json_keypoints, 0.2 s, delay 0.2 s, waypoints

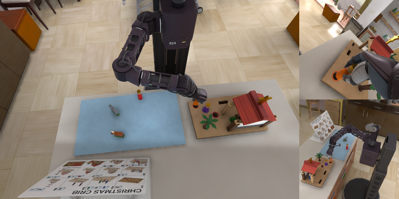R 438 58 839, 0 0 -100, -2 100 0, 16, tips 12 25 104, 20 54 105, 5 54 105, -8 35 48, -18 35 43. Base. Camera 831 -161 1597, -48 -3 -87, 7 99 -7
{"arm": {"points": [437.7, 58.2, 959.5, 438.2, 40.3, 839.4, 437.5, 76.4, 839.5], "thumb": [12.3, 25.0, 104.1], "index": [20.1, 53.7, 105.4], "middle": [5.5, 53.6, 105.3], "ring": [-8.1, 34.6, 48.2], "little": [-18.1, 34.5, 43.4]}, "base": [0.0, 0.0, 0.000]}

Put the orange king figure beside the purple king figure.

{"arm": {"points": [437.0, 63.7, 944.1, 437.5, 53.5, 824.1, 437.0, 74.8, 824.2], "thumb": [14.3, 43.7, 97.1], "index": [18.8, 42.6, 101.3], "middle": [5.1, 43.5, 101.2], "ring": [-8.1, 34.7, 48.1], "little": [-18.0, 35.1, 42.8]}, "base": [0.0, -0.8, 0.000]}
